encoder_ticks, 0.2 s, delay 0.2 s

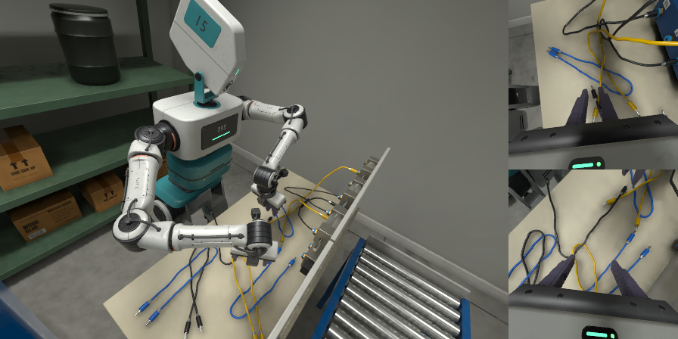R joints 72 44 -67 85 96 -96 -81, 480 -205 65, -17 30 -94, 86 50 0, 89. L joints 106 -4 -114 85 103 -92 167, 417 34 68, 4 42 -91, 99 -11 0, 25. Torso joints 370. Base. Camera 672 -615 764, -40 70 -59, 81 58 14
2866,2551,1283,3010,3143,959,1128,89,3249,2001,756,3014,3222,998,3948,25,370,0,0,2048

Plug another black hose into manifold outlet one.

2821,2546,1271,2996,3115,1003,1102,89,3207,1962,707,2979,3210,1022,3976,25,370,0,0,2048
